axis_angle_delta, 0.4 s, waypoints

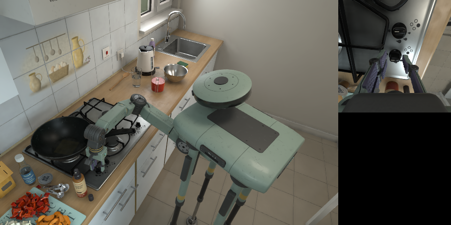R 440 441 959, 5 2 -100, -88 -48 -5, 37. Base. Camera -252 749 1934, 50 -59 -63, -70 -71 10

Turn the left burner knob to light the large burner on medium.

position: 0.0 0.0 -1.0
base: 0.0 0.0 0.0
